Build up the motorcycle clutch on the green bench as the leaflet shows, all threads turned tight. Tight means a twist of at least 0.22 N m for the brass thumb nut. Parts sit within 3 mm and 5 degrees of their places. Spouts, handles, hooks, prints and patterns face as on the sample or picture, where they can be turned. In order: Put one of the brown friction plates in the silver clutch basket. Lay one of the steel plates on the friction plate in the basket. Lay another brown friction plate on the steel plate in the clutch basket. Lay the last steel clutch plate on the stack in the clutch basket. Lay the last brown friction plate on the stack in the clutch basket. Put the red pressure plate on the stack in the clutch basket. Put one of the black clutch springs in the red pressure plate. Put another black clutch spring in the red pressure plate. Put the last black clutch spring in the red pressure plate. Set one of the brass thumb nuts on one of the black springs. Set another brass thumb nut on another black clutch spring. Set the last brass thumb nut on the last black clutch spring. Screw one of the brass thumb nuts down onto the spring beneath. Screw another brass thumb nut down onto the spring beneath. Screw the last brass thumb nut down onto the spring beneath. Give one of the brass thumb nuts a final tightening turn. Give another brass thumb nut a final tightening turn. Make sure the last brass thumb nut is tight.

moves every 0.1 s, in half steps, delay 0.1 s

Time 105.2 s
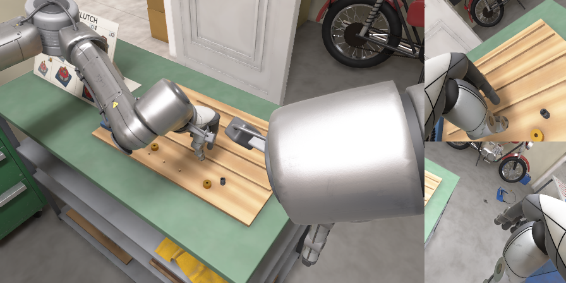C545 R537589304500600500576500565104t509490633i525612635m507613635r489613631e519551201 L497643380499600500458500409011t515468635i517431636m507453580r489456571e418581414

L541520465500484498500
L528528475500486498500
L514530488
L502526496
L496516500500500500500
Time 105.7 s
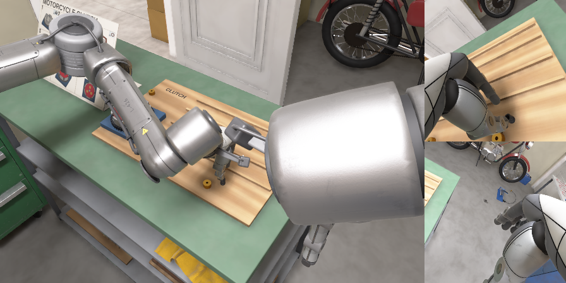C545 R537589304500600500576500565104t509490633i525612635m507613635r489613631e519551201 L504650375500600500467500406011t515468635i517431636m507453580r489456571e427587406

hold
hold
L498498500
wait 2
L496498502
hold
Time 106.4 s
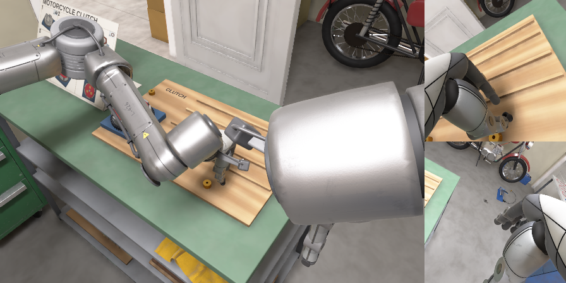C545 R537589304500600500576500565104t509490633i525612635m507613635r489613631e519551201 L504651375500600500467500406011t515468635i517431636m507453580r489456571e427587406

hold
hold
L496508500
L496518500
L496524500500500498500
L496522500
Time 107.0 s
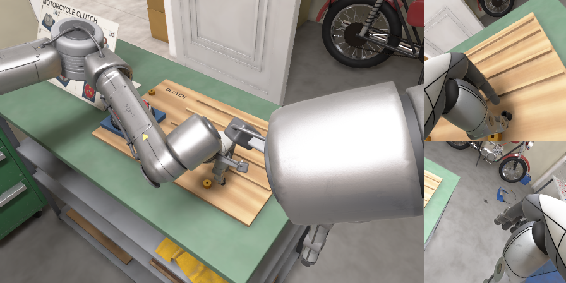C545 R537589304500600500576500565104t509490633i525612635m507613635r489613631e519551201 L503653375500600500467500406011t515468635i517431636m507453580r489456571e426590406

L496518500
L498512500
hold
hold
Lt501497500i500502500
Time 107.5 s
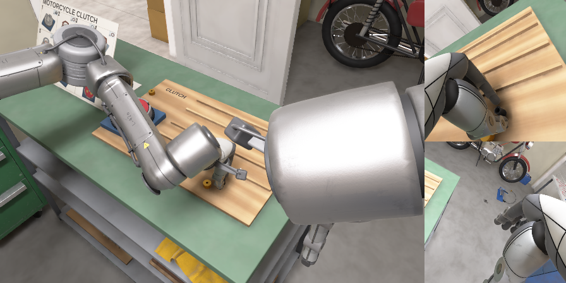C545 R537589304500600500576500565104t509490633i525612635m507613635r489613631e519551201 L503657375500600500467500406011t515468635i517431636m507453580r489456571e426592406

Lt501493500i500505500
hold
Lt501494500i500505500
Lt501494500i501505500
Lt500498500i500502500
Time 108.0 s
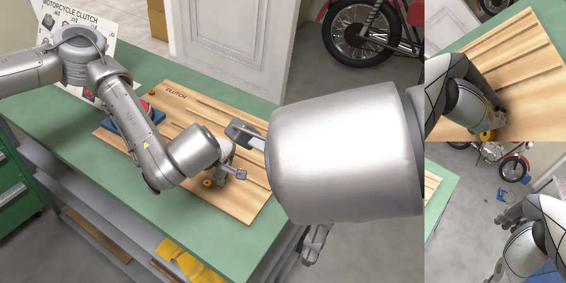C545 R537589304500600500576500565104t509490633i525612635m507613635r489613631e519551201 L503657375500600500467500406001t516462635i517436636m507453580r489456571e426592406

Lt501495498i501505498
Lt501491496i501509496m500500497r500500497
Lt501488496i502512496
Lt501488496m500500496r500500497
Lt501489497i502510497m500500497r500500497
